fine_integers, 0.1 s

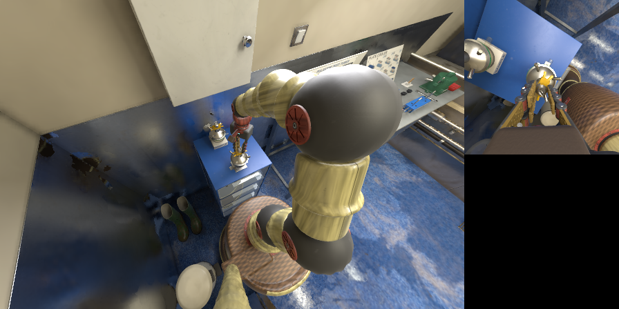R 417 -83 185, 0 -1 -100, -85 -53 1, 25. Camera 34 160 855, 47 -24 -85, -45 -89 0
41742,-8276,18519,27421,-15165,-8,2512

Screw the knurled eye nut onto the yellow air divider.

41856,-8237,18479,22526,-21902,82,2173
